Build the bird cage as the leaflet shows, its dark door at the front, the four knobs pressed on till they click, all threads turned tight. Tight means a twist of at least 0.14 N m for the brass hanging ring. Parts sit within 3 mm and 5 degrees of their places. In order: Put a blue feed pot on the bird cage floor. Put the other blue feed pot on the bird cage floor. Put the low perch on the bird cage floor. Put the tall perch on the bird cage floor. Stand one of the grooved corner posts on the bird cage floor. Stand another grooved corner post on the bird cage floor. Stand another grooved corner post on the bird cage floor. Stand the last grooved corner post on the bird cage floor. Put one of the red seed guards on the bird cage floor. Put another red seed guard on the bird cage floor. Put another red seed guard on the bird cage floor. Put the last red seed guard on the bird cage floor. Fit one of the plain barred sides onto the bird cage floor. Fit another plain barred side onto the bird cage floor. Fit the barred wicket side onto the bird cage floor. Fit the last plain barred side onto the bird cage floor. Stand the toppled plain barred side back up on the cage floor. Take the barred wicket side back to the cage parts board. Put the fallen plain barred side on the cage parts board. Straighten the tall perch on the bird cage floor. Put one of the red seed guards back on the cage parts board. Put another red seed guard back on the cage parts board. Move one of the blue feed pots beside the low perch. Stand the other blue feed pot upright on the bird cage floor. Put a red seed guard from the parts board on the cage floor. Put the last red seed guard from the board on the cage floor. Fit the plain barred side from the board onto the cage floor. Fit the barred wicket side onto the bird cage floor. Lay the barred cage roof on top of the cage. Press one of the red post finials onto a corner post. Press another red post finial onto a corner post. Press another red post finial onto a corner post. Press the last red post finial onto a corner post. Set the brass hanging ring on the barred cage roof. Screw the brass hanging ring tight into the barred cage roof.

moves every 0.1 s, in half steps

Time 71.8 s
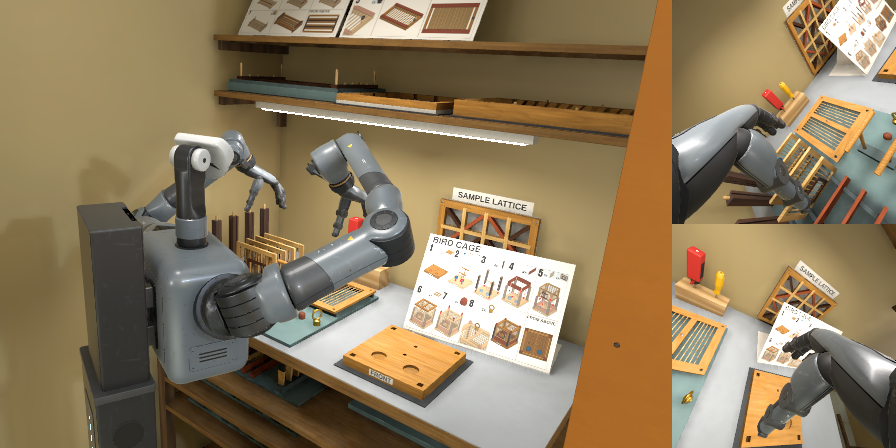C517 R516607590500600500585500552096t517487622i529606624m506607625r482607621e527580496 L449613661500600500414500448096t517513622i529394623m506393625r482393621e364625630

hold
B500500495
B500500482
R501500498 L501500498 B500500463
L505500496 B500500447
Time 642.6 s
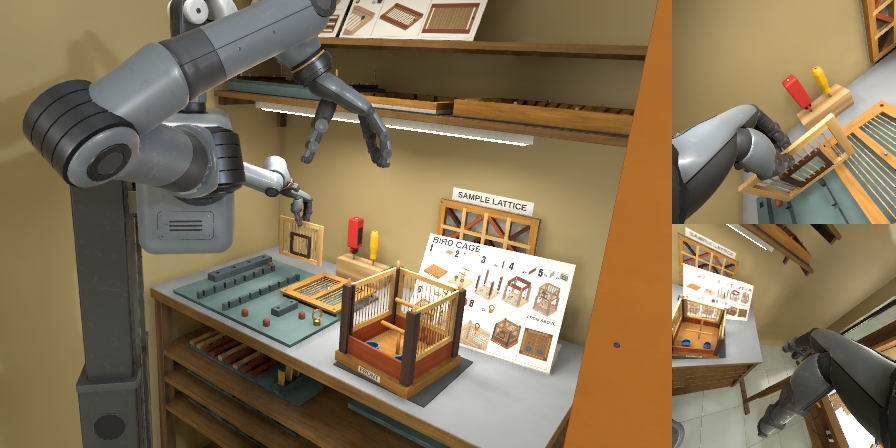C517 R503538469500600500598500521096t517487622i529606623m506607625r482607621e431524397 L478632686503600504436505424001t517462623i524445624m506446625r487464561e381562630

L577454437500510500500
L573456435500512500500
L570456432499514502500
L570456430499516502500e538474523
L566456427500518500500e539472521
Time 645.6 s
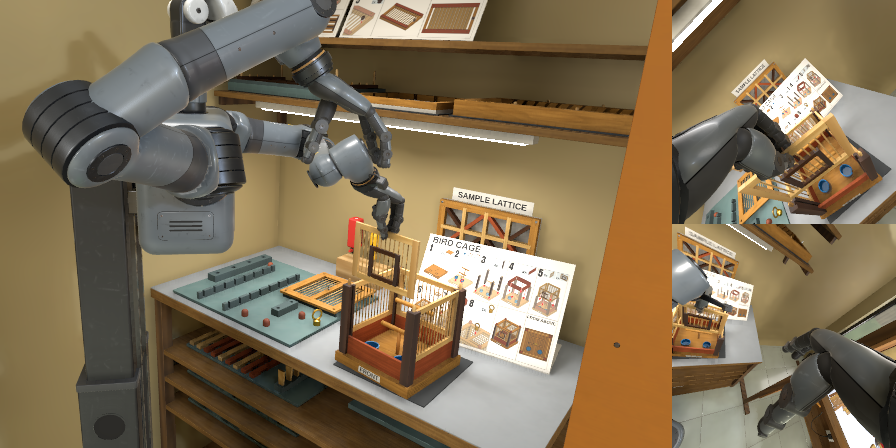C517 R503538469500600500598500521096t517487622i529606623m506607625r482607621e431524397 L533596549504600506426507433001t517462623i524445625m506446625r487464561e483555616

Le499494502
R499500502 L500500503
hold
hold
L498510496498502499500e499496502
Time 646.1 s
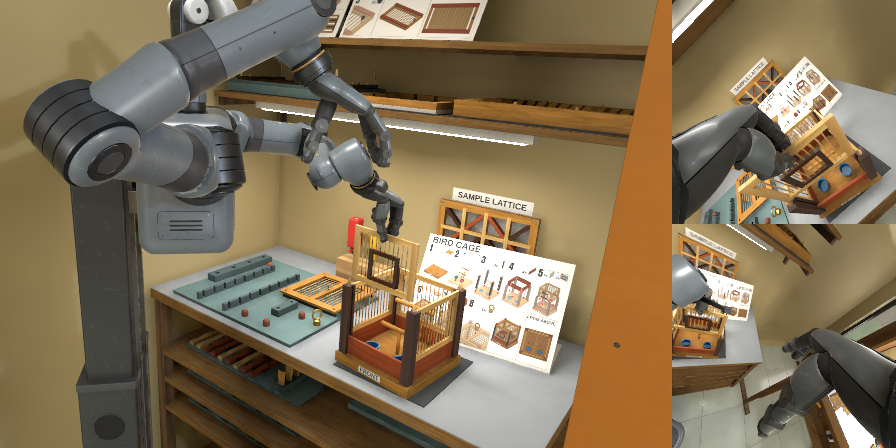C517 R503538469500600500598500521096t517487622i529606623m506607625r482607621e431524397 L533597550504600505426507433001t517462623i524445625m506446625r487464561e483554617

L496518495e500496500
L498512499500502500500e501498498
Le501498498
hold
hold
hold
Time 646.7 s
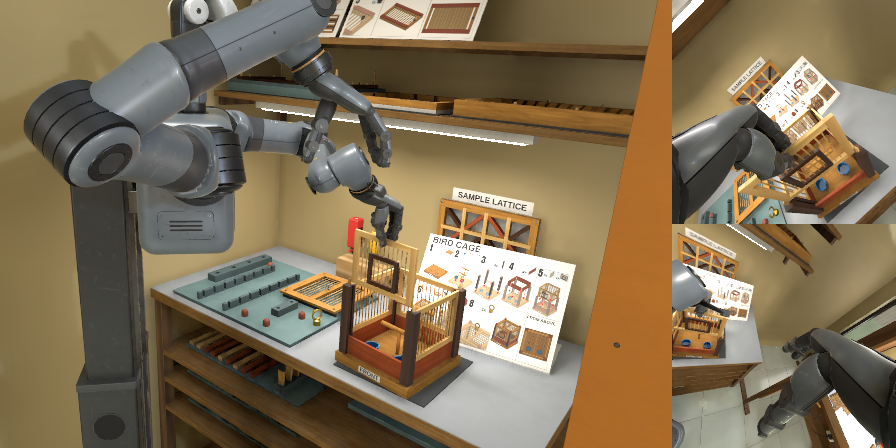C517 R503538469500600500598500521096t517487622i529606623m506607625r482607621e431524397 L533600549505600505425507434001t517462623i524445625m506446625r487464561e483553617

L498506499e500496500
L499512502e499486504
L499514502e500484503
L500512500e500488503
L500510500
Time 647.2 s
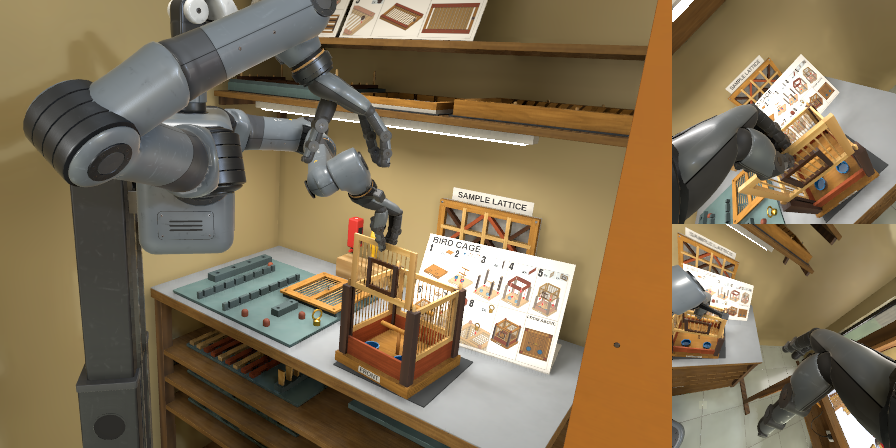C517 R503538470500600500598500521096t517487622i529606623m506607625r482607621e431524397 L533603549505600505425507434001t517462623i524445625m506446625r487464561e483551617

L500512500
hold
hold
hold
hold
hold
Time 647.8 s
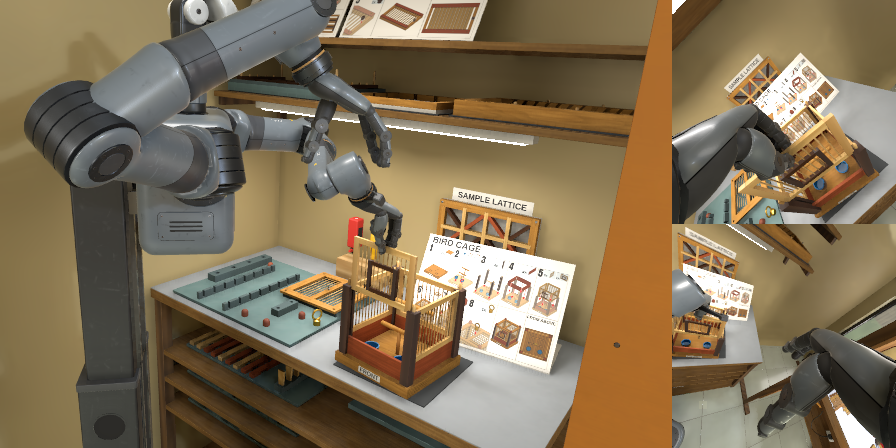C517 R503538469500600500598500521096t517487622i529606623m506607625r482607621e431524397 L533604549505600505425507434001t517462623i524445625m506446625r487464561e483551617

L500522500
L500546500
L500568500
L498580499e500530493
L500584500
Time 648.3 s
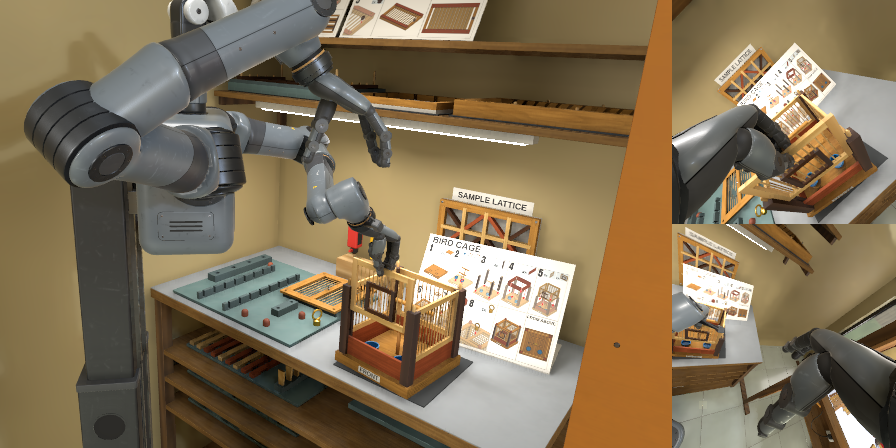C517 R503538469500600500598500521096t517487622i529606623m506607625r482607621e431524397 L533620549504600505425507434001t517462623i524445625m506446625r487464561e483557616

L500582500
L498572499500502500500
L498556499
L500540500e500512493
L500528500
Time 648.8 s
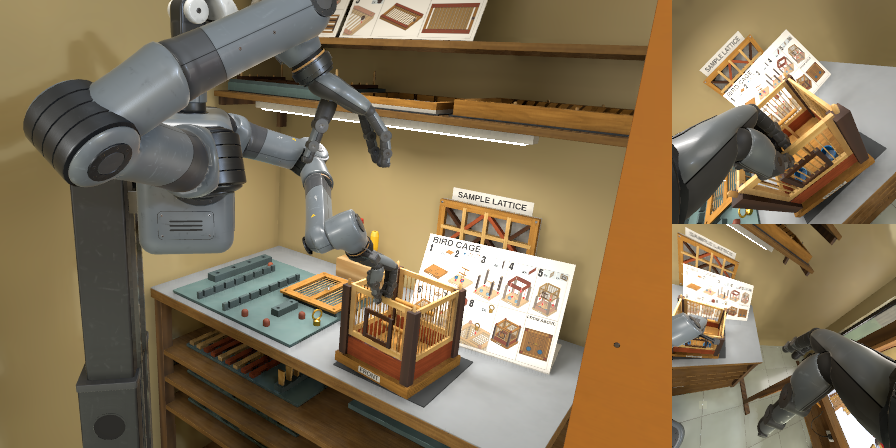C517 R503538469500600500598500521096t517487622i529606623m506607625r482607621e431524397 L533636549504600505424507435001t517462623i524445625m506446625r487464561e483565613

L498514499
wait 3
Lt504476490i499512495m500512494
Lt501492497i500504498m500504498
Lt500501500i500499500m500499500
Lt500501500i500499500m500499500
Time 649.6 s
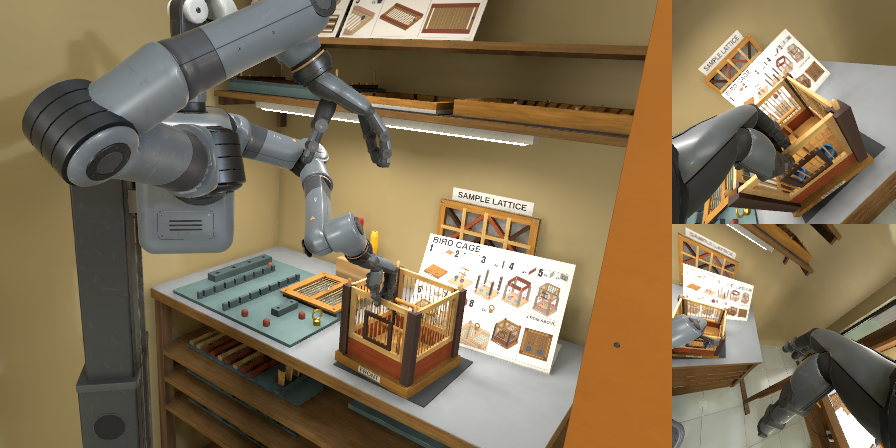C517 R503538469500600500598500521096t517487622i529606623m506607625r482607621e431524397 L533637549505600505424507435003t517464623i524444625m506445625r487464561e483566613

Lt500501500i500498500m500498500
Lt500502500i500498500m500498500
Lt500505500i501495500m500493500r500499501
Lt500506500i501494500m500493500r500498503
Lt500504500i500496500r500498504
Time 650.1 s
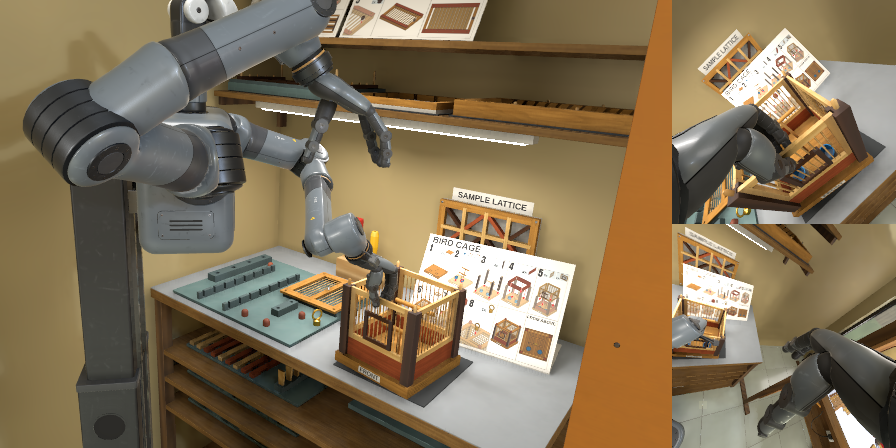C517 R503538469500600500598500521096t517487622i529606623m506607625r482607621e431524397 L533638549504600505424507435014t517469623i525438625m506439625r487463562e483566613

Lt500501500r500498504
L500496500r500498503
L502478501
L500458500
L500454500
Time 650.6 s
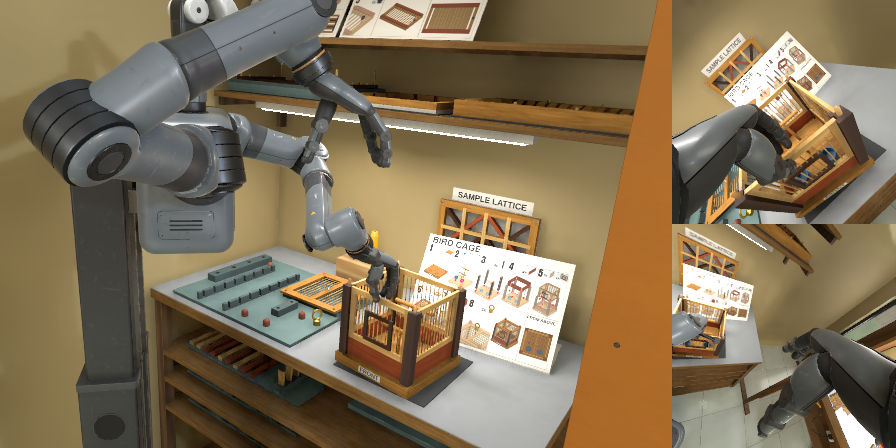C517 R503538469500600500598500521096t517487622i529606623m506607625r482607621e431524397 L533633549505600505424507435017t517470623i525437625m506436625r487460567e483564614

L499462502
L500478500
hold
L500500500
hold
hold
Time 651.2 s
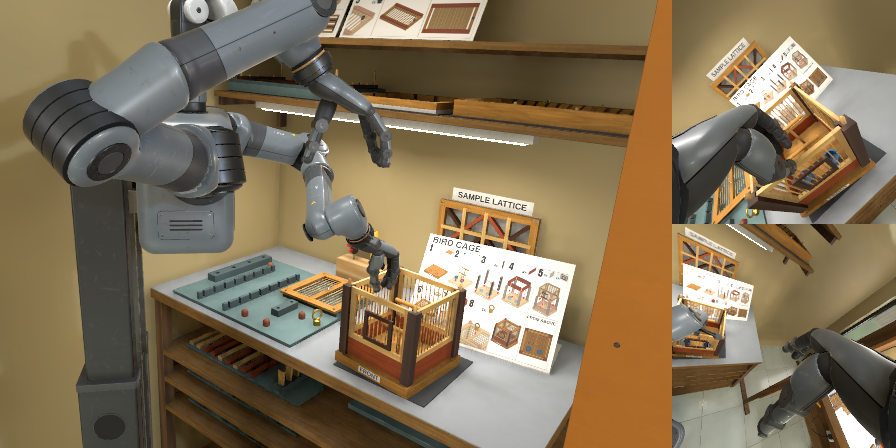C517 R503538469500600500598500521096t517487622i529606623m506607625r482607621e431524397 L533628549504600505424507435017t517470623i525437625m506436625r487460567e483562615

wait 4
Lt499501501i500498501m500501499
Lt499510502i501487503m500507494
Lt499525502i502473502m500518477
Lt500534499i503467499m500518463
Lt501533496i503471496m500511461
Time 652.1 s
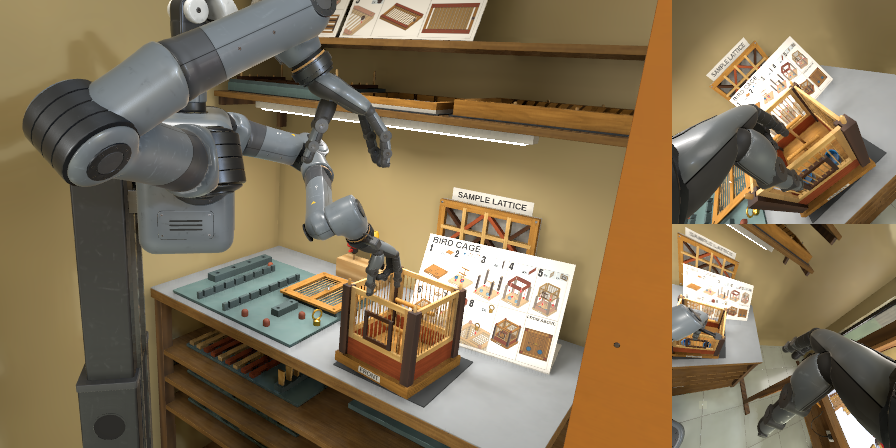C517 R503538469500600500598500521096t517487622i529606623m506607625r482607621e431524397 L533628549504600505424507435050t516498625i528406627m506456594r487460567e483562615

Lm500503478
Li501493498m500501491
Lm500500495
hold
Lm500499497
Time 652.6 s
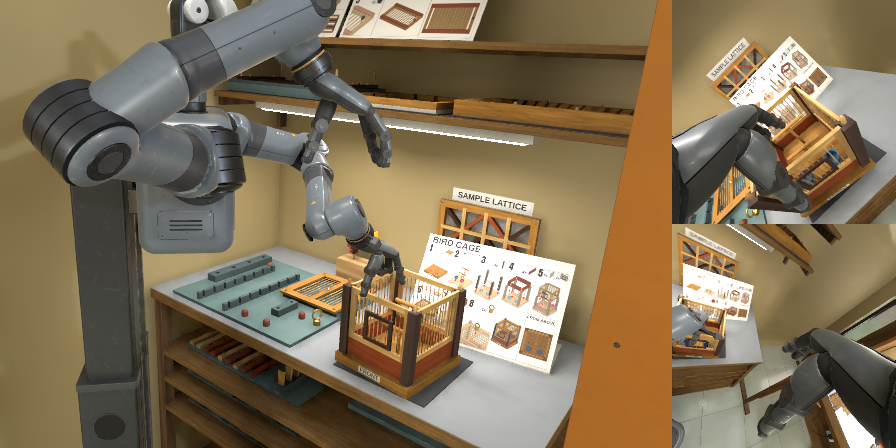C517 R503538469500600500598500521096t517487622i529606623m506607625r482607621e431524397 L533628549504600505424507435071t517513622i529394624m506456575r487460567e483562615

hold
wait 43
L499478504t500490502i500503501e500484507
L499458514499502502500t500484502i499509502e493470520
L501460546496510505500t500483497i499511501e466460549
L502470578493520510500t500487493i499512500e433452577
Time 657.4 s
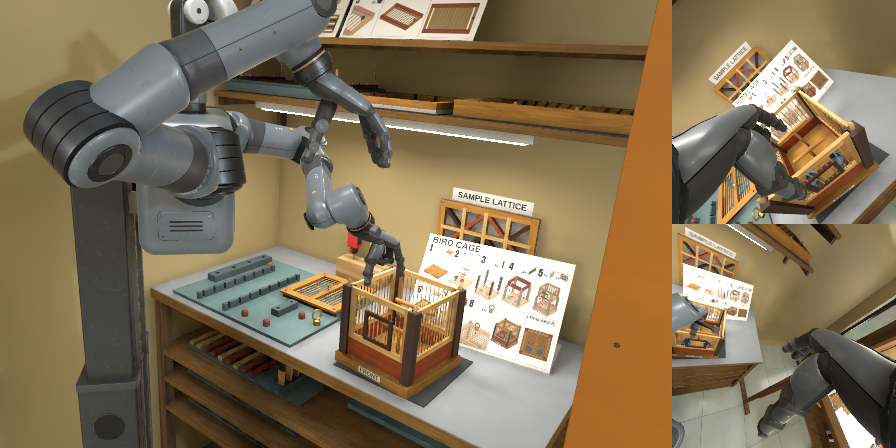C517 R503538469500600500598500521096t517487622i529606623m506607625r482607621e431524397 L533621553503600504422505437052t517498623i528403626m506456575r487460567e479557620

L498484600490524513500t500488486i499510495e410450585
L496496606490526513500t500489487i499511489e404456573
L496504606492528511500t500490492i499512485e400454560
L494510605493528512500t500490497i499510489
L490512604494528511500t500494499i499510494
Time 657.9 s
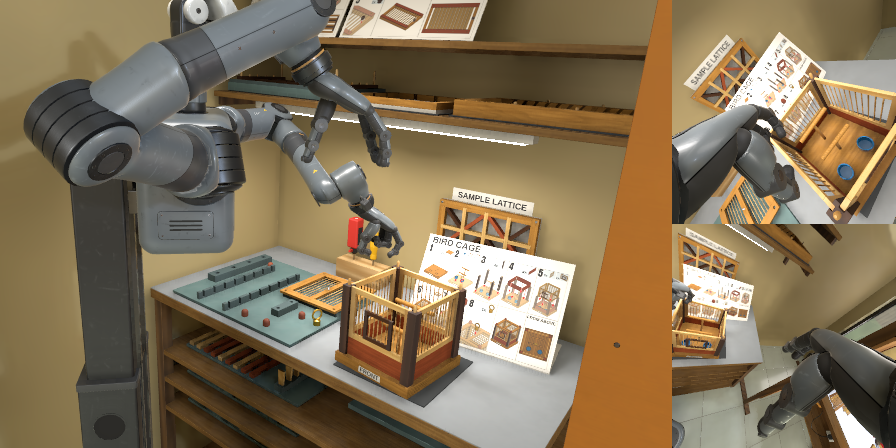C517 R503538470500600500598500521096t517487622i529606623m506607625r482607621e431524397 L531621582491600497409490459025t517481608i527423611m506456575r487460567e454544638

L488514603494530511500i500505499
L482518604497532510500t501495498i500503498m500500499r500500499
L481520603498532509500t500502500i500502500m500500501r500499500
L478526601500532507500t500501500i500501500m500500501
L477530598498532506500t500497499i499508498m500500499r500500499
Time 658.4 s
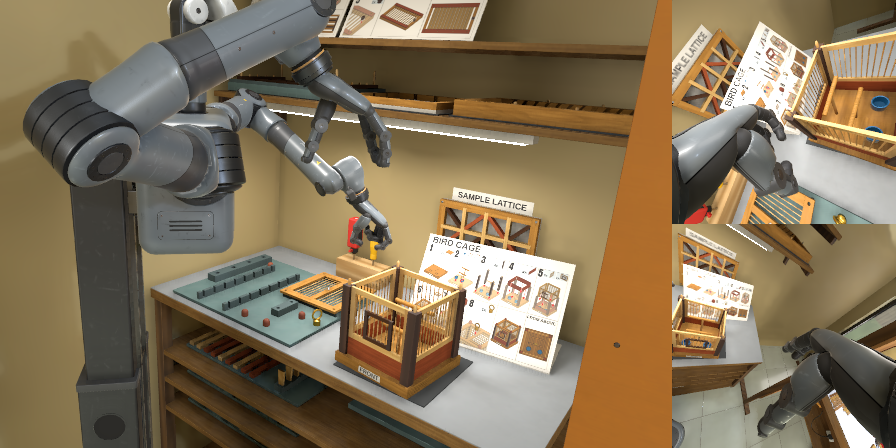C517 R503538470500600500598500521096t517487622i529606623m506607625r482607621e431524397 L526626610481598498403481488018t517478607i526429609m506456575r487459567e436537642

L477536595499534504500t499500500i500502500m500500499r500501500
L476542592500534503500t500496499i500504499
L476552589502532501500t500501501i500497501m500500501r500500501e497500500
L477558585501530498500i500498501e507506500
L476564582501530496500e512516501
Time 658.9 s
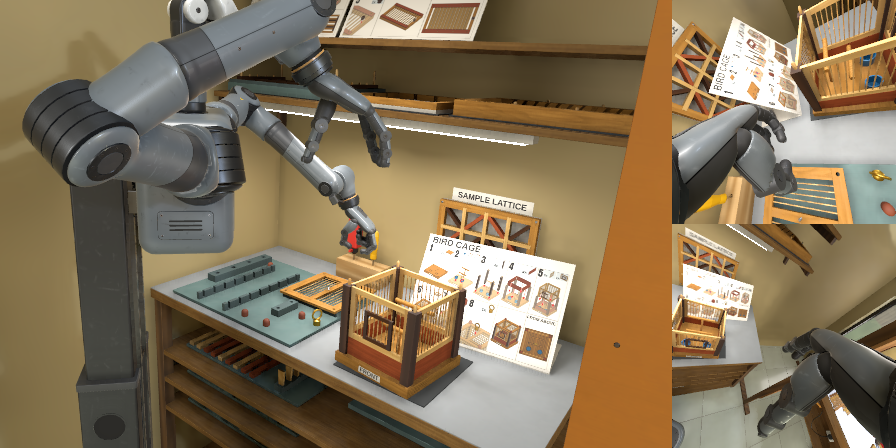C517 R503538469500600500598500521096t517487622i529606623m506607625r482607621e431524397 L520639635479598504404479518015t517475607i526432608m506456575r487460567e432536643

L472568579499528492500e512520501
L468566573497526488500e508532503
L462566571495522486500e494552505
L453568567495520484500
L448568563492518481500
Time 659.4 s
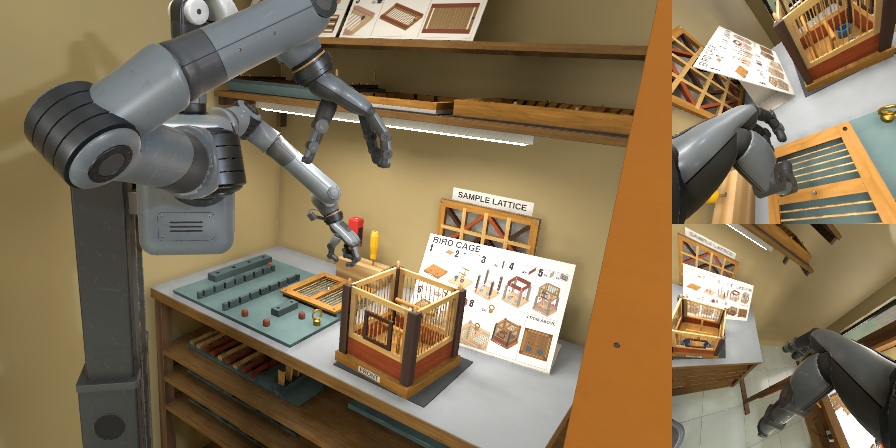C517 R503538469500600500598500521096t517487622i529606623m506607625r482607621e431524397 L510658656491600504409490540016t517476608i526431609m506456575r487460567e432547643

L459568549493512482500
L469572532495506486500e487582490
L484560515498504493500e490572487
L492542504
L500520500
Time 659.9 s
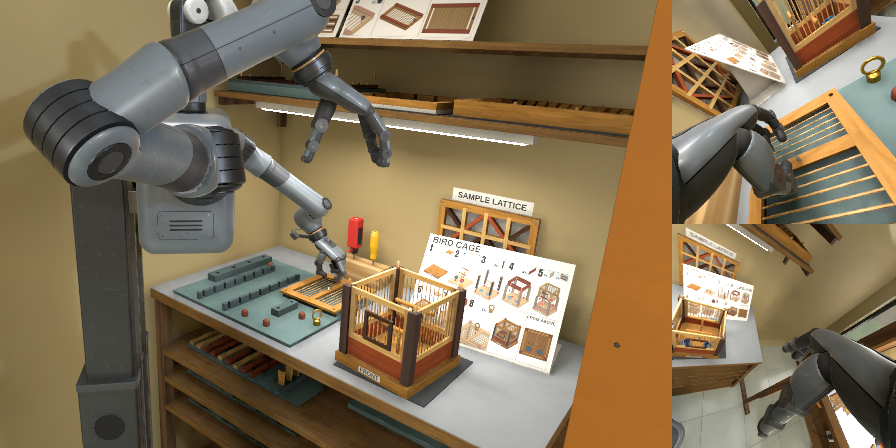C517 R503538470500600500598500521096t517487622i529606623m506607625r482607621e431524397 L503674664501600499411501546016t517476608i526431609m506456575r487460567e430566641

hold
hold
hold
hold
L501518498
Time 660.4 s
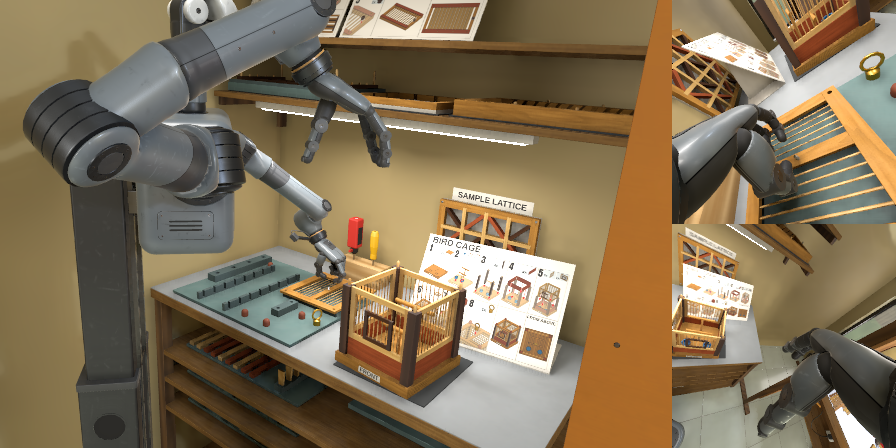C517 R503538470500600500598500521096t517487622i529606623m506607625r482607621e431524397 L503675664501600500411501546016t517476608i526431609m506456575r487460567e430567641

L501538498
L500542497499500502500
L500532500
L500518500
hold
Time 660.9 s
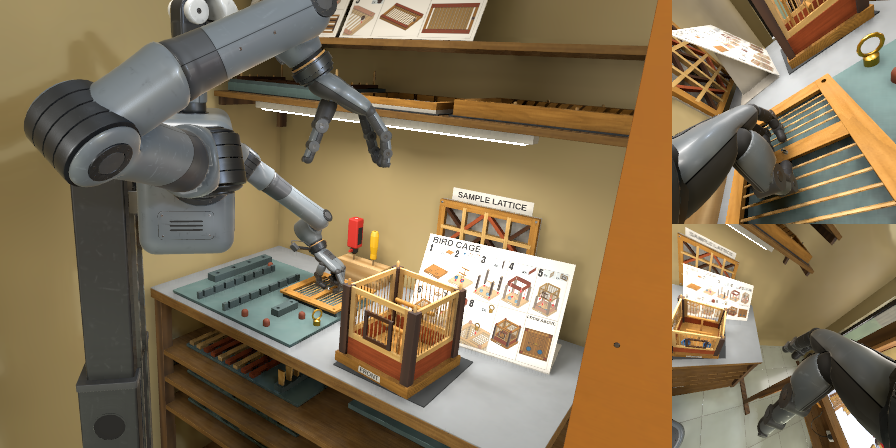C517 R503538470500600500598500521096t517487622i529606623m506607625r482607621e431524397 L503684663500600499411501546016t517476608i526431609m506456575r487460567e434574638

hold
hold
hold
Lt500495500i500505500
hold
Li500505500
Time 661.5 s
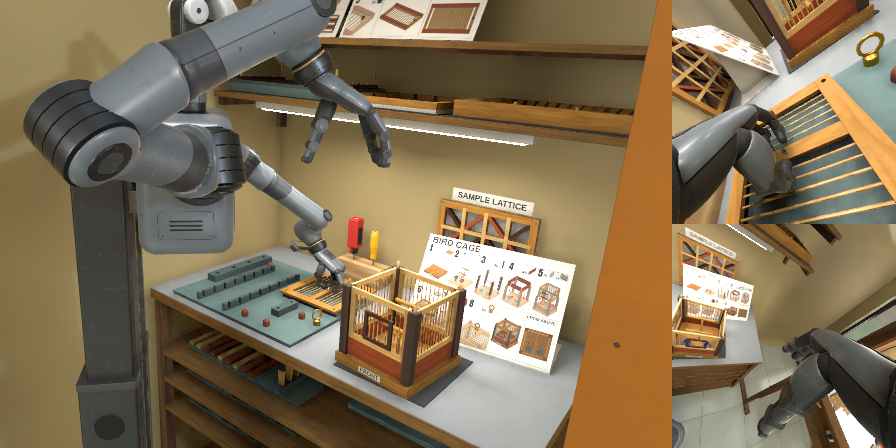C517 R503538470500600500598500521096t517487622i529606623m506607625r482607621e431524397 L503684663500600500411500546011t517473608i526435609m506456575r487460567e433574638

Li500505500
Lt500499500i500505500
Lt500499500i500505500
Lt500497500i500505500
Lt500497500i500500499
Lt500498499i500503498m500500499r500500499
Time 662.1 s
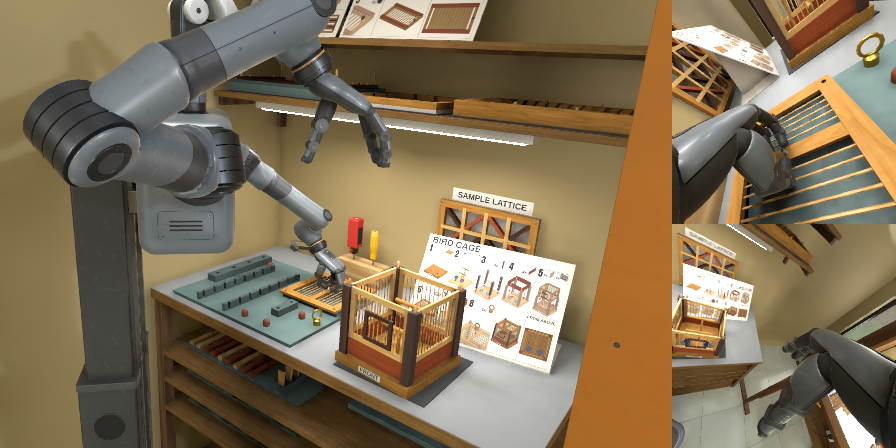C517 R503538469500600500598500521096t517487622i529606623m506607625r482607621e431524397 L503684663500600500411500546005t517470608i525440610m506456575r487460567e433574638

Lt501494496i500507495m500500497r500500497
Lt501490495i499512494
Lt501489495i499512493m500500497r500500497
Lt502488495i499513493m500500497r500500497
Lm500500497r500500497
Lm500500497r500500497
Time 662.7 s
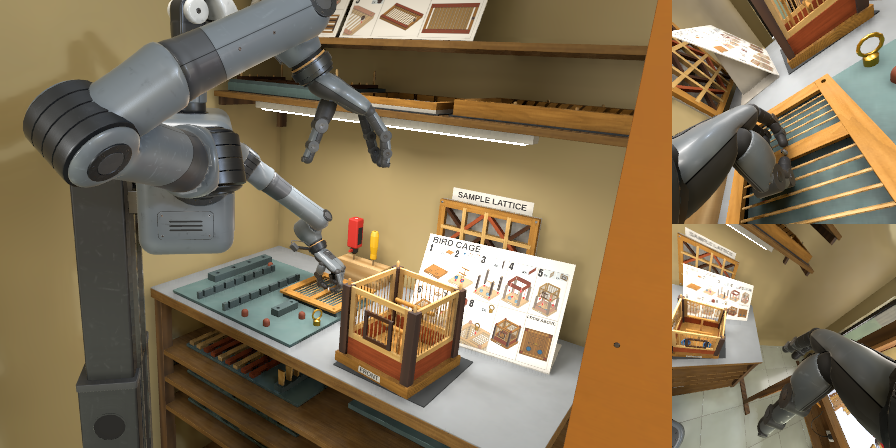C517 R503538469500600500598500521096t517487622i529606623m506607625r482607621e431524397 L503684663500600500411500546006t517470608i525440609m506456570r487460562e433574638

Lt502487494m500500497r500500497
hold
L500496500m500500497r500499497
L500488500
L500482500m500500497
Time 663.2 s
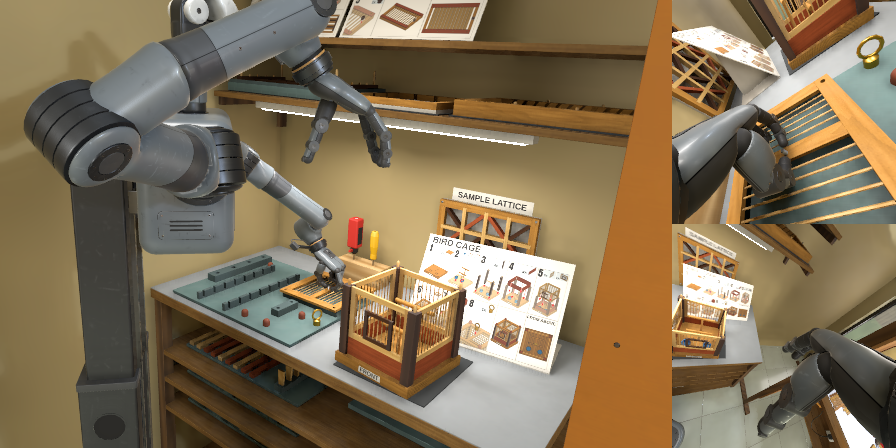C517 R503538470500600500598500521096t517487622i529606623m506607625r482607621e431524397 L503682663500600500411500546006t517470608i525441609m506456566r487459557e433573639

L500480500m500499498r500499499
L501470498
L500456497
L501436488
L500418473498502499500e474422518
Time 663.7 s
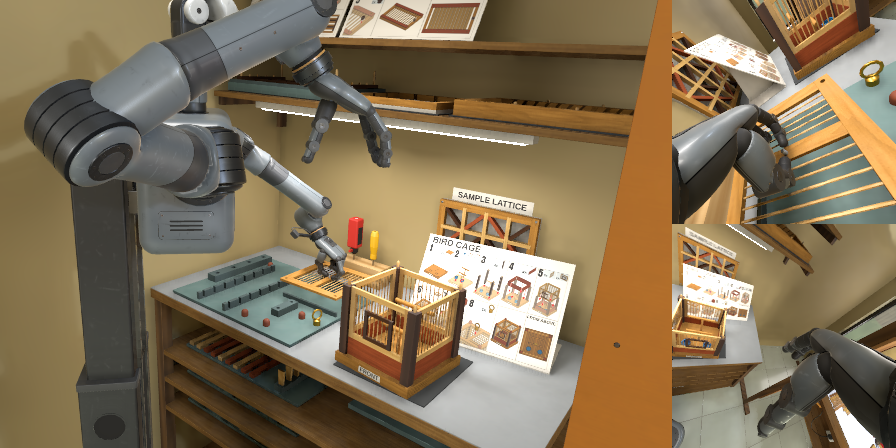C517 R503538470500600500598500521096t517487622i529606623m506607625r482607621e431524397 L503670662501600500411501546006t517470608i525441609m506455564r487458557e428564642

L502410457498504499500
L503410442498504499500
L506416432498504499500
L510422426498504499500
L514428421498504499500
